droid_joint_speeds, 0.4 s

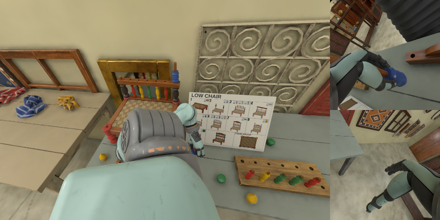R joints 58 -4 21 107 60 -164 64, 535 -211 399, -1 0 -100, 100 0 -1, 81, tips 13 -10 103, 18 89 104, 3 90 105. L joints -24 24 31 118 116 -123 -39, 193 393 113, 0 0 -100, -37 93 0, 30, tips 13 -16 105, 20 -59 105, 5 -59 106. Torso joints 298. Base. Head 81 43. Camera 42 84 712, 6 72 -69, 99 -15 -7

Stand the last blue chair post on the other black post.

[0.00, 0.01, -0.01, 0.00, 0.00, 0.01, 0.00, 0.00, 0.000, 0.000, 0.000, 0.000, 0.000, 0.000, 0.000, 0.000, 0.000, -0.29, 0.29, 0.44, 0.55, 0.28, 0.31, 0.82, 0.82, 0.000, -0.013, -0.007, 0.000, 0.003, -0.001, 0.001, 0.006, -0.003, 0.001, 0.000, 0.000, 0.000, 0.00, 0.00]
